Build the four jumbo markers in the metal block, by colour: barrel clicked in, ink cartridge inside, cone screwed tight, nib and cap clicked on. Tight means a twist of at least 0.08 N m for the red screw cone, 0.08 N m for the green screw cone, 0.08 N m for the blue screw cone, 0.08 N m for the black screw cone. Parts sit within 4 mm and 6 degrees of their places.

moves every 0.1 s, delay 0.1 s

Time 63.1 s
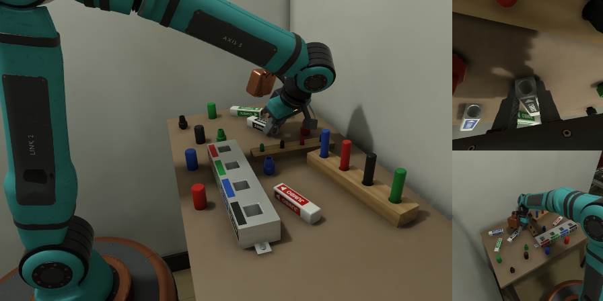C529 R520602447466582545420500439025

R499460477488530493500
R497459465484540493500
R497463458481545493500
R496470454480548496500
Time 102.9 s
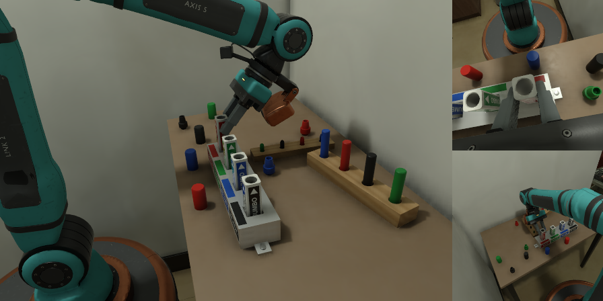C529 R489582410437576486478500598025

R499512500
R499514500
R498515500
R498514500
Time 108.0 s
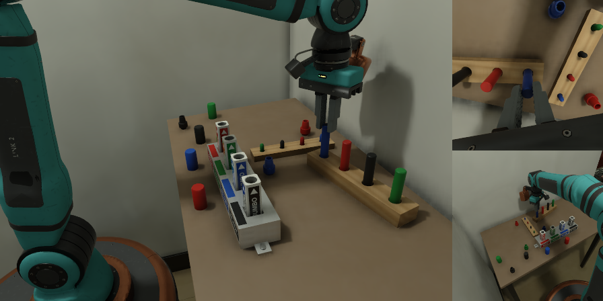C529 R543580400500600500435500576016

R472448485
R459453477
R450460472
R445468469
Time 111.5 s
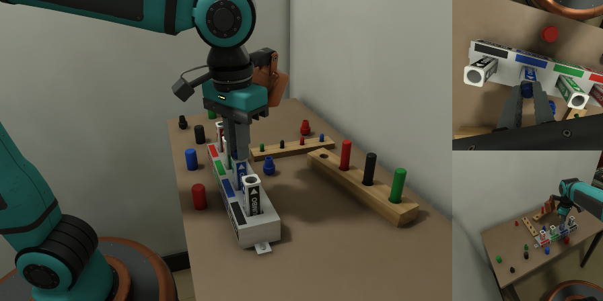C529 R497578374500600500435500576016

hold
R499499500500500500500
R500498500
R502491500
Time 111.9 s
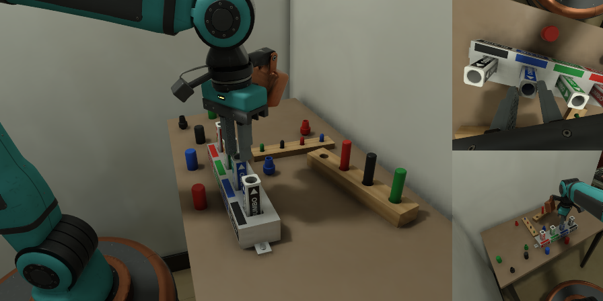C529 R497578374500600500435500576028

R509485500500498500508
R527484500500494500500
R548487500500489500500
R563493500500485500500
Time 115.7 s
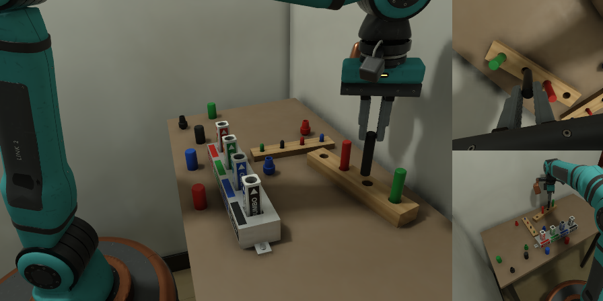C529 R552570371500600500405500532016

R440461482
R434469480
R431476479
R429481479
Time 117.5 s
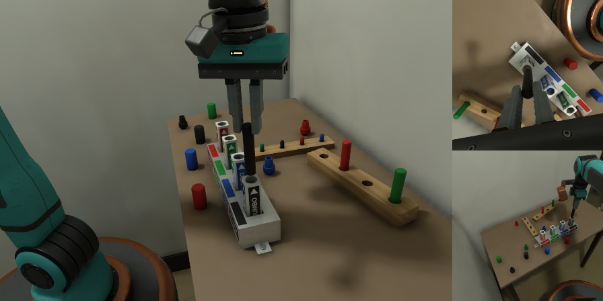C529 R502557356500600500405500532016

R499509498
R499513499
R499521500
R499528500
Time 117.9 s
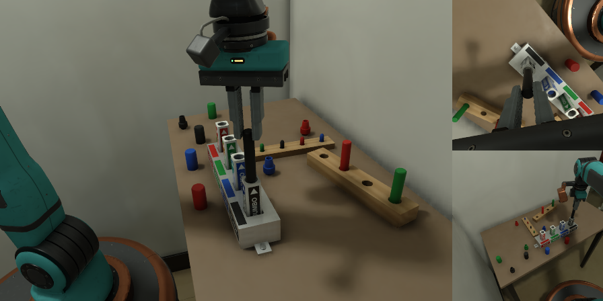C529 R502560355500600500405500532016

R499535501
R499536501
R498533501
R499526500
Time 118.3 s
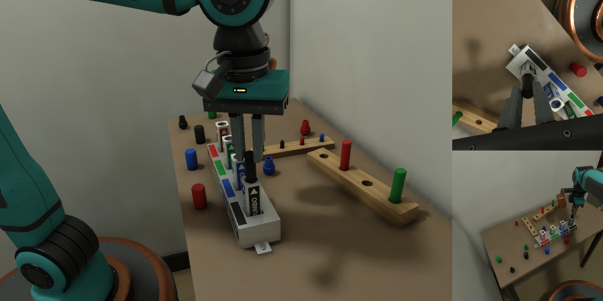C529 R502570355500600500405500532016

R499517500
R499510500
hold
hold
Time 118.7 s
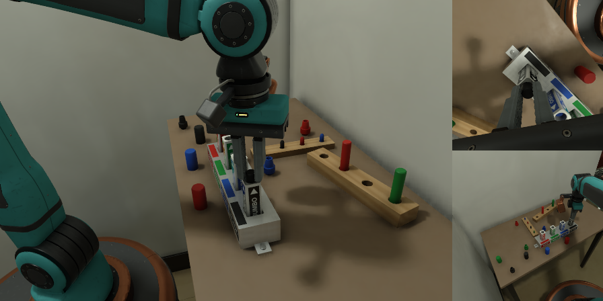C529 R502578355500600500405500532016

hold
hold
R499499500500500500512
hold
hold
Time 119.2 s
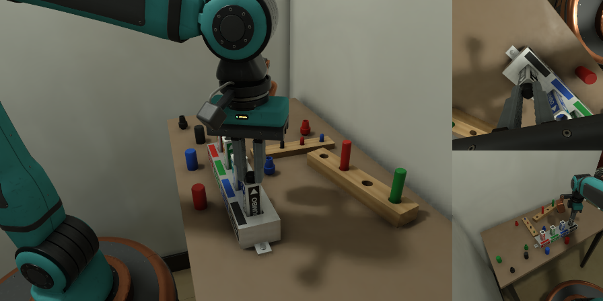C529 R502578355500600500405500532028

hold
R500495501
R503487501
R517483502500499500508
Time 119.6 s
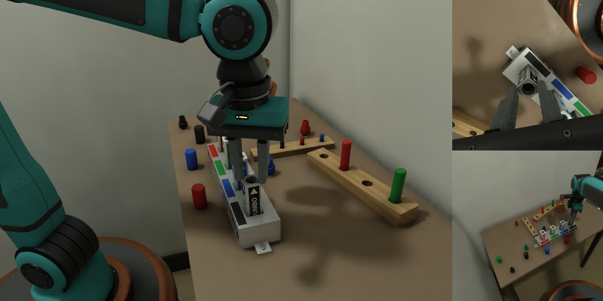C529 R502578355500600500405500532028

R539484503
R558490504500497500500
R569495505500497500500
R573498506500496499500
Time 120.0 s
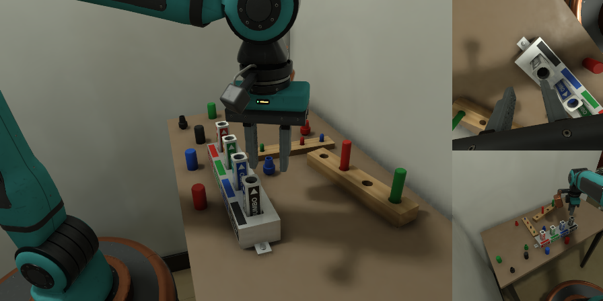C529 R515573356500600500405500531036

R573500506500496499500
R574502506500496499500
R574504506500496500500
R570506506500496500500
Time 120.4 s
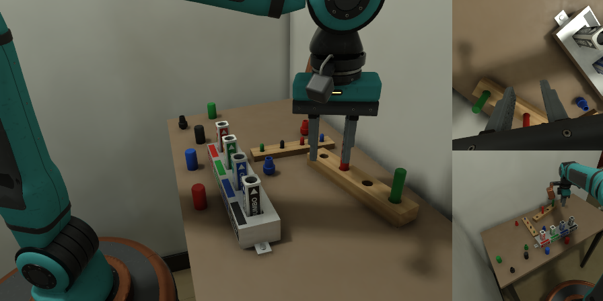C529 R539574358500600500404500527036

R562508506
R549509505500498499500
R535509503
R522508502500499499500
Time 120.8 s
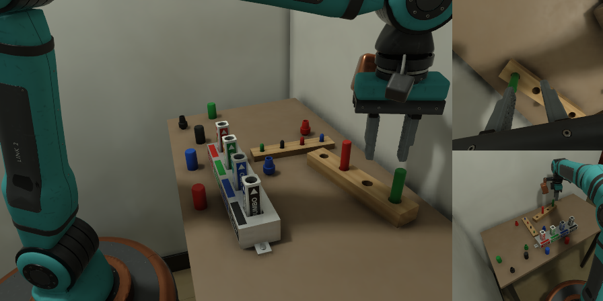C529 R557576359499600500403499524036

hold
hold
hold
hold
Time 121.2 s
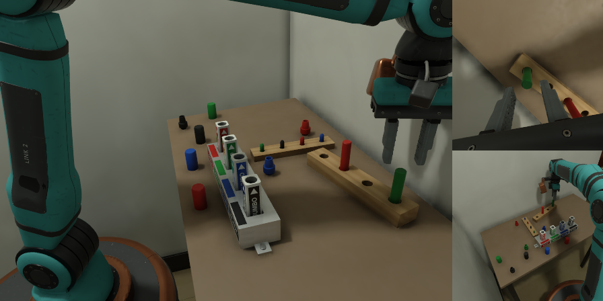C529 R563578359500600500403500523036

R500509501
R500518500
R500520500
R499515500
hold
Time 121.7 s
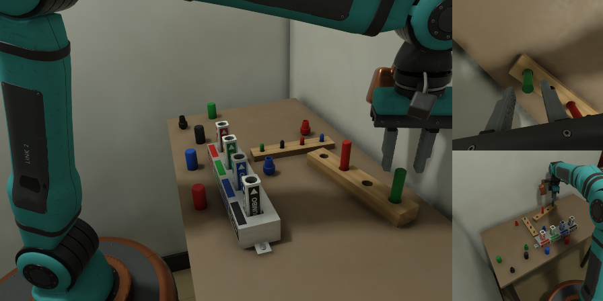C529 R563584359500600500403500523036

hold
hold
R499499501500500500478
hold
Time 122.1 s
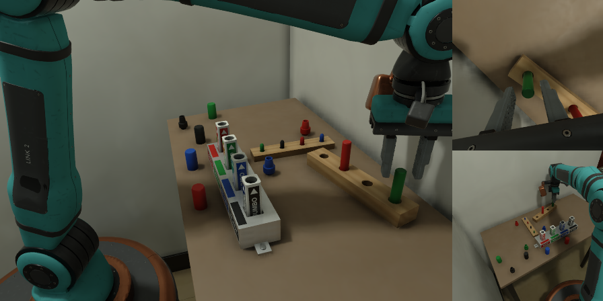C529 R563585359500600500403500523036

hold
hold
R499497500
R499491500
R498481501
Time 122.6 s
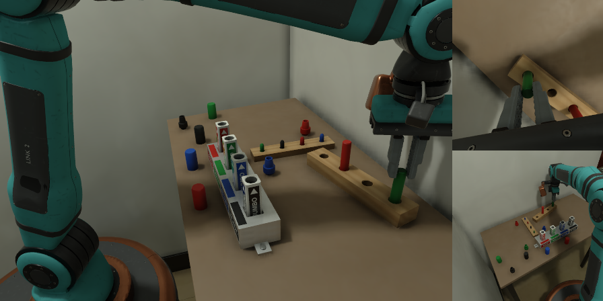C529 R563585360500600500403500523016

R494466503
R488455505
R475451511
R461454518
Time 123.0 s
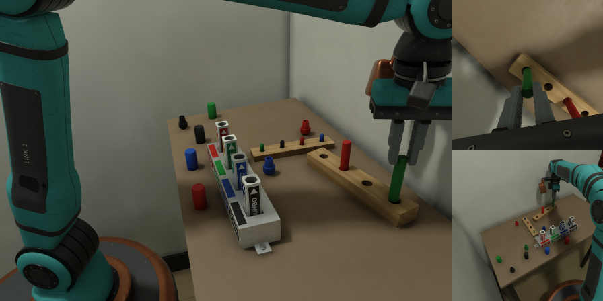C529 R562577360500600500403500523016

R450461524
R443468526
R440475528
R437479529
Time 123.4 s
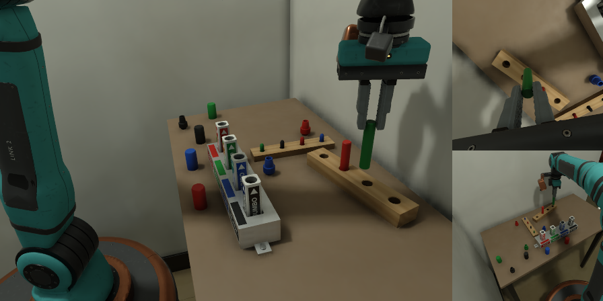C529 R548564366500600500403500523016

R436483529
R436485529
R436487530
R436489530
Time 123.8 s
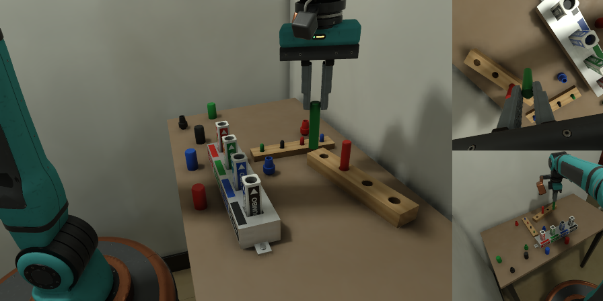C529 R528558376500600500403500523016

R435492530
R436495529
R443498526
R452501522
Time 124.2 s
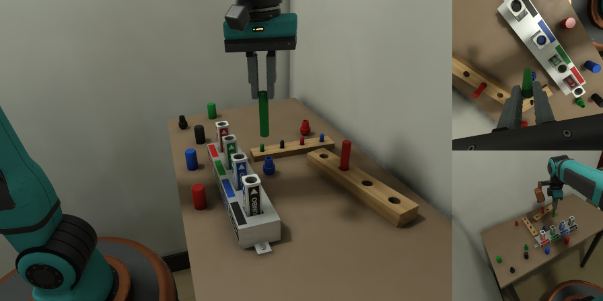C529 R508555385500600500403500523016

R465504516
R476505510
R487504505
R493502502
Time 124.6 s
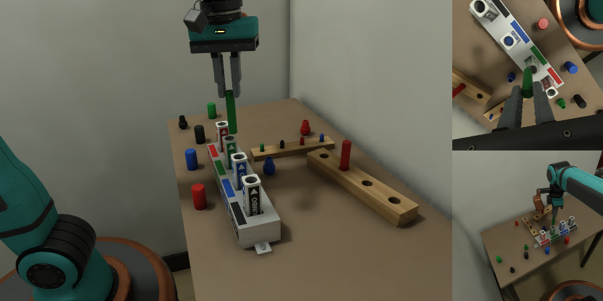C529 R494557392500600500403500523016

hold
hold
R499499500
hold
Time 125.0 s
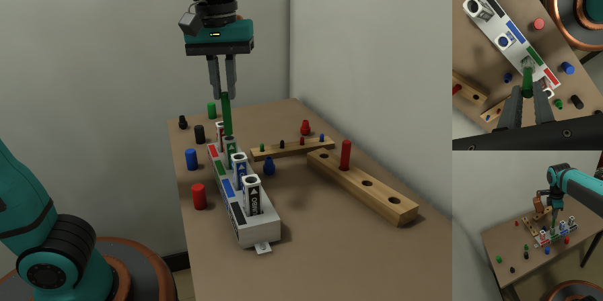C529 R493557392500600500403500523016

R499501500
R499503499
R499507499
R500510499
R500516500
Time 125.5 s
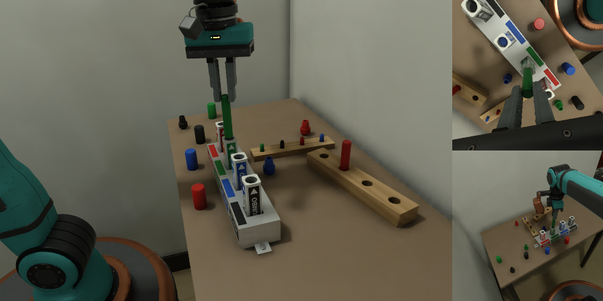C529 R493559392500600500403500523016

R499525500
R499532500
R499537500
R499535500
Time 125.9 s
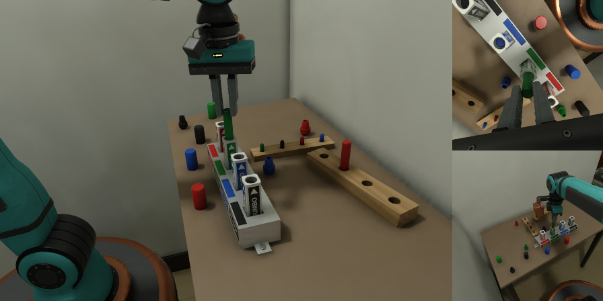C529 R493569392500600500403500523016

R499530500
R499522500
R499514500
R499507500
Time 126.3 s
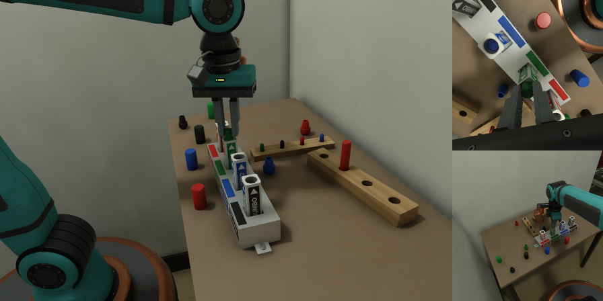C529 R493577392500600500403500523016

hold
hold
hold
hold
R499499499500500500512
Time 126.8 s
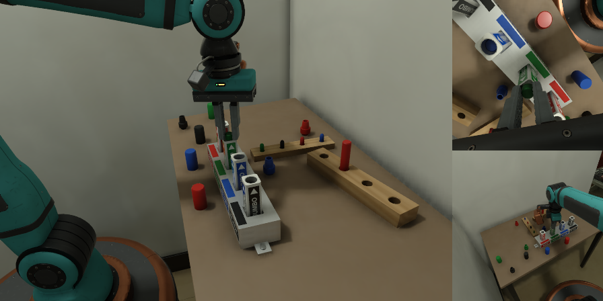C529 R493578392500600500403500523016

hold
hold
hold
R501495500
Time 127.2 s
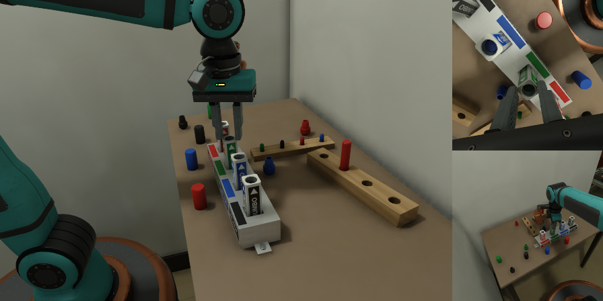C529 R493578392500600500403500523028

R503488500
R515484499500500500508
R535485497
R553490495
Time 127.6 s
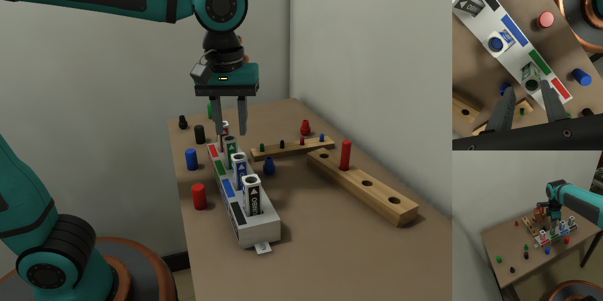C529 R496575392500600500403500523036

R565494494
R568497493
R569499493500500499500
R569502493
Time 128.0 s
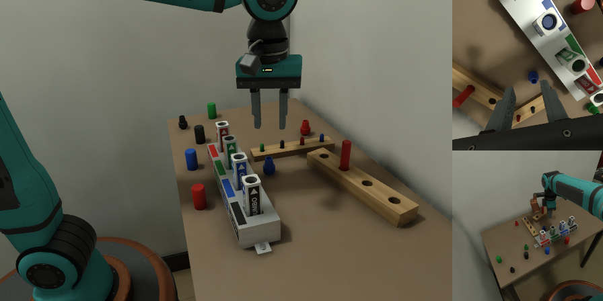C529 R519573390499600500403499523036

R568504493
R564506494
R558508494
R547509496
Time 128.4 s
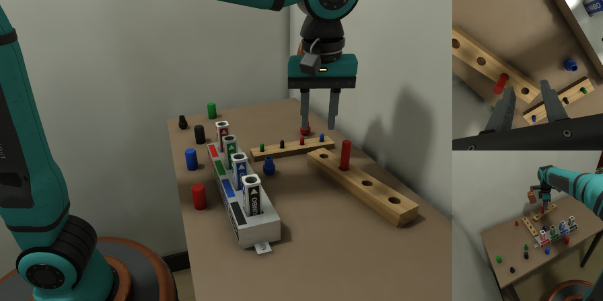C529 R538575388500600500403500523036

R533510497
R520508499
R509505499
hold
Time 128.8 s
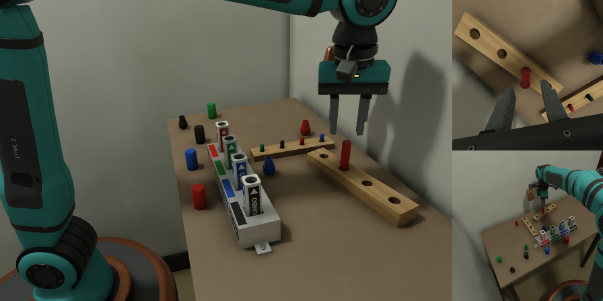C529 R550578387500600500403500523036

hold
hold
R499509501
R499517501
R499519501
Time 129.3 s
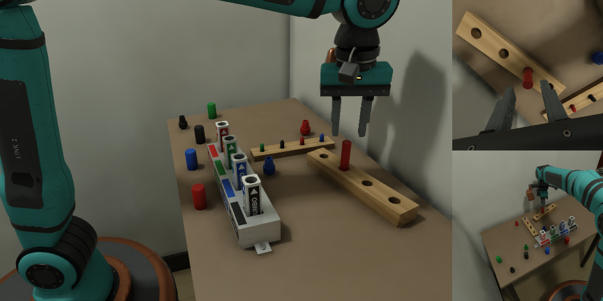C529 R550580386500600500403500523036

R499515501
hold
hold
R499500500
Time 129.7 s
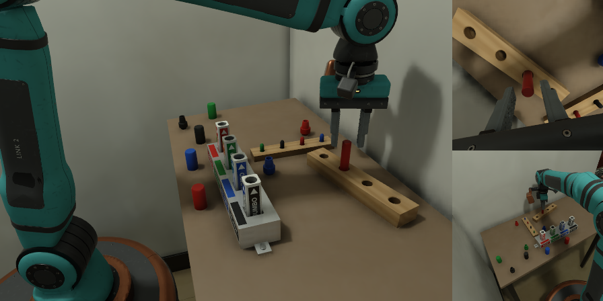C529 R550585387500600500403500523036

R499499500500500500478
hold
hold
hold
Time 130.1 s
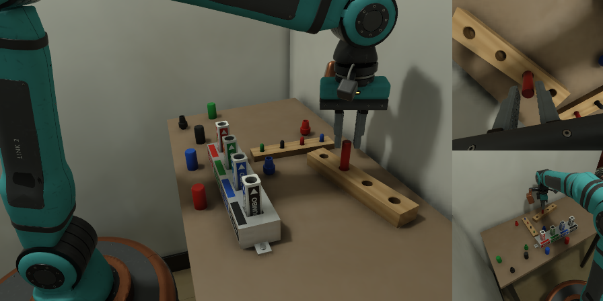C529 R550585387500600500403500523016

R499497501
R499491501
R498481501
R495466502
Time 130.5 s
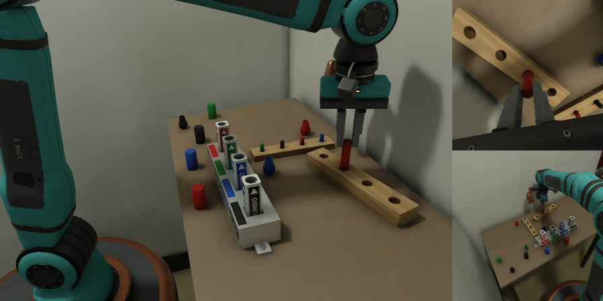C529 R550583387500600500403500523016

R489454504
R475450509
R461452515
R449459520
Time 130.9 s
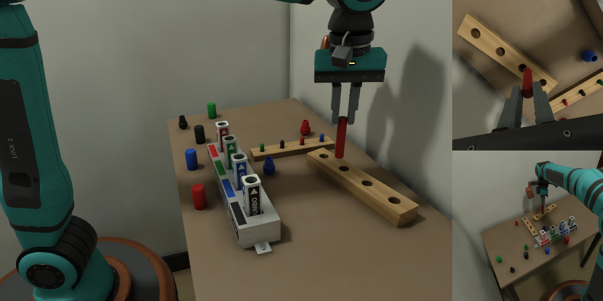C529 R546571388500600500403500523016

R442466522
R438474524
R436479525
R435483525
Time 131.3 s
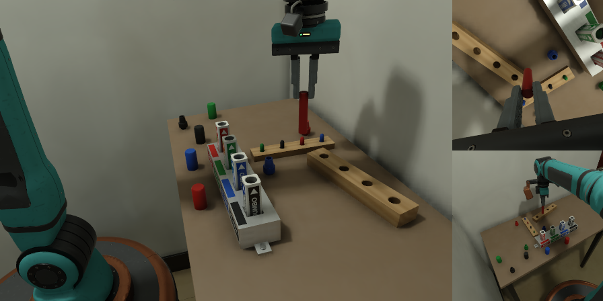C529 R528560395500600500403500523016

R434485525
R434488525
R434492525
R441496522
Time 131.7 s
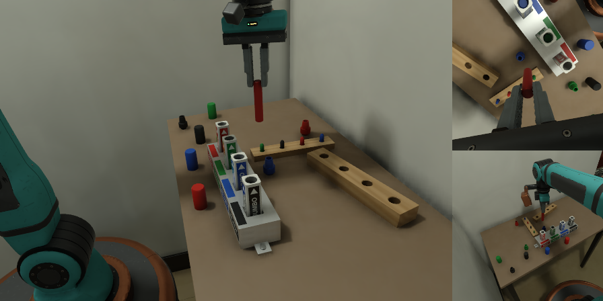C529 R507556404500600500403501523016

R450500519
R464503513
R476506509
R486505505
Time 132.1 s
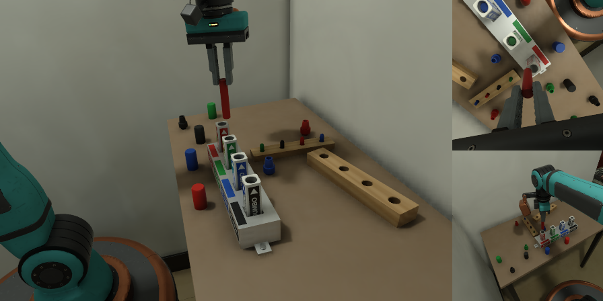C529 R491556410500600500403500523016

hold
R497500500
hold
hold
R499502499
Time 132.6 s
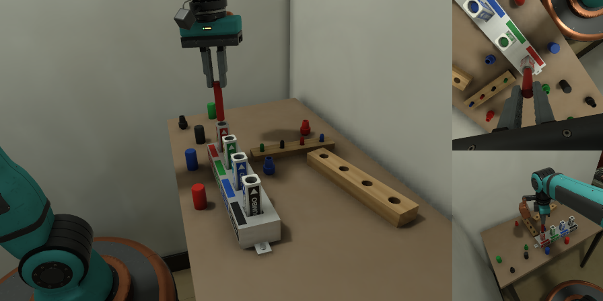C529 R489557410500600500403500523016

R499505499
R500509499
R500512499
R500520499
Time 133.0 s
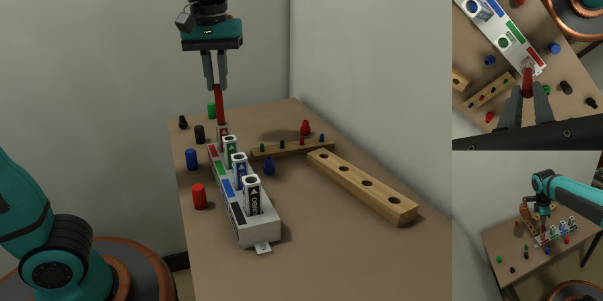C529 R489560410500600500403500523016

R499528500
R499535500
R499537500
R499533500
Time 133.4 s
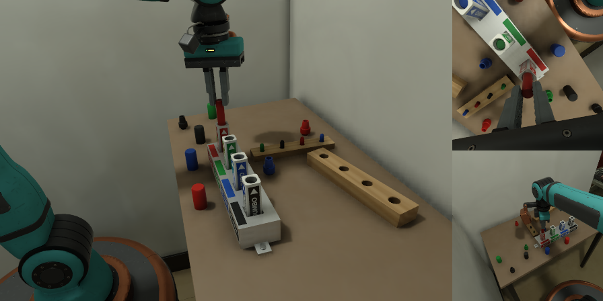C529 R489570410500600500403500523016

R499526500
R499518500
R499510500
hold
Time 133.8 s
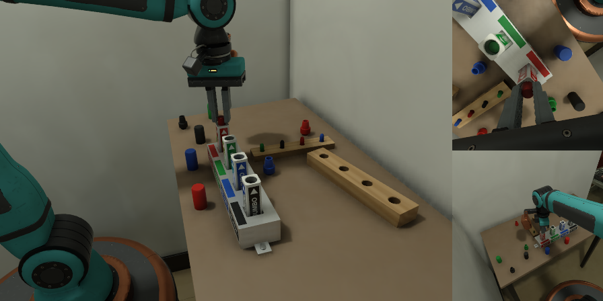C529 R489577410500600500403500523016

hold
hold
hold
R499499499500500500512
hold
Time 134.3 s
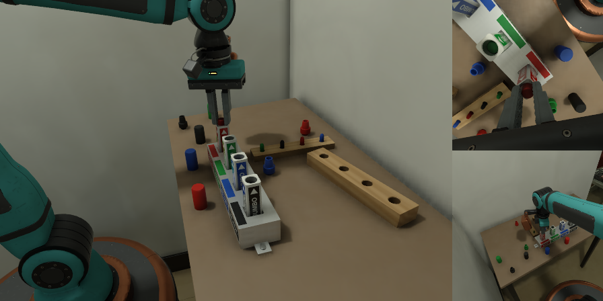C529 R489578410500600500403500523016

hold
R499499500
R500495500
R501488499500499500500
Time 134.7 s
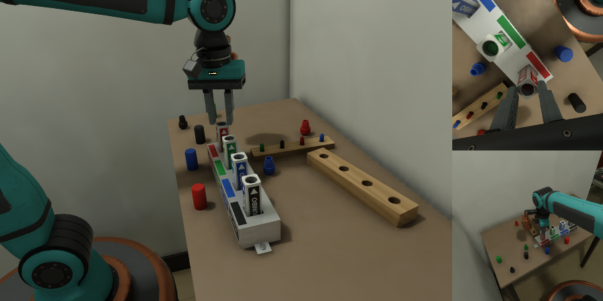C529 R489578410500600500403500523028

R510484495500496500518
R525484487500491500500
R538491480500486500500
R545502477500483500500
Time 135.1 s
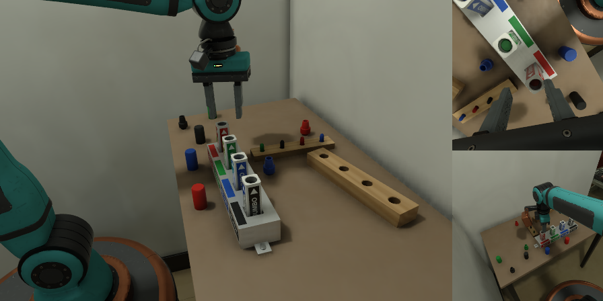C529 R496574407500600500401500515046

R544513477500481500500
R540524478500481499500
R533532482500482499500
R523536487500484499500
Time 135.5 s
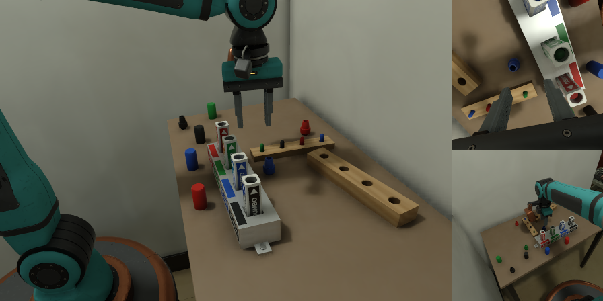C529 R509580400500600501400500494046

R514535492499487500500
R507529496499491500500
R503519498499494499500
R500510499500497499500
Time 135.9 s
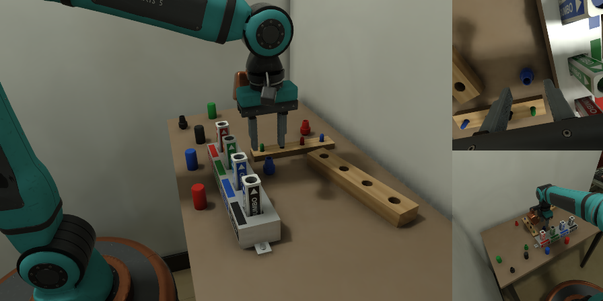C529 R513590398500600500402500482046

hold
hold
hold
R499510501
R500521501
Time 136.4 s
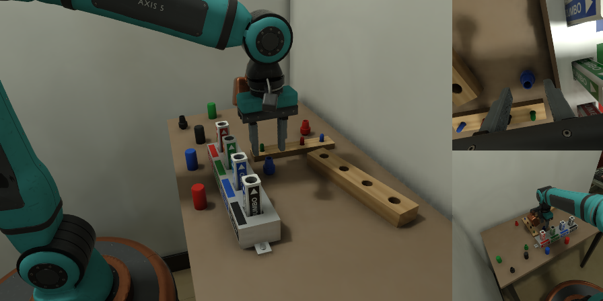C529 R513591398500600500402500481046

R500529501
R500529500
R499522500500500500500
R498514500
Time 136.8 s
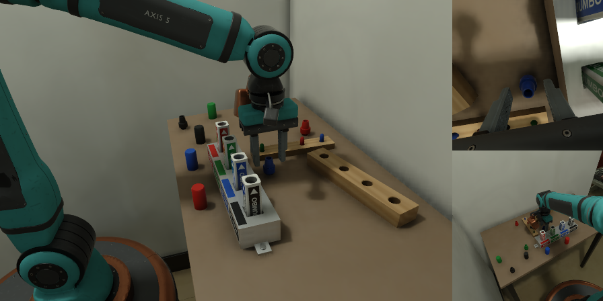C529 R514600398500600500402500481046

R499507500
R499503500500500500476
hold
hold
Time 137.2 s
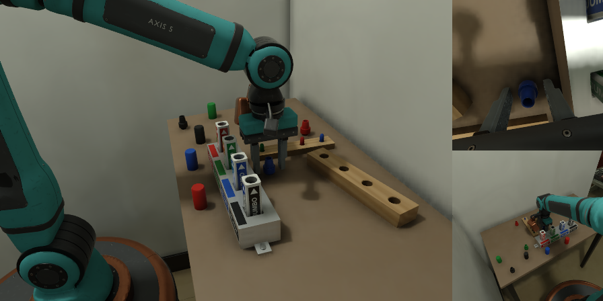C529 R513603398500600500402500481026

hold
R499497500
R499489500500498500496
R498478499500493500500
R495461494500481500500
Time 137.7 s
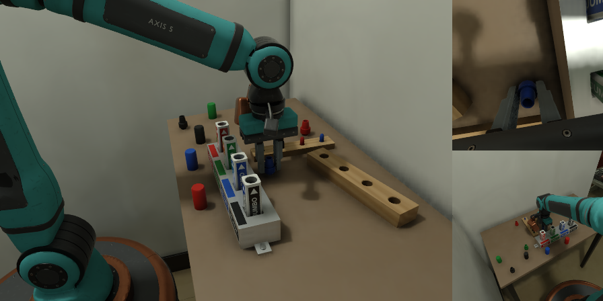C529 R513602398500600500402500480025

R491447488500469500500
R485442479500458500500
R480445471500452500500
R475453463500450500500
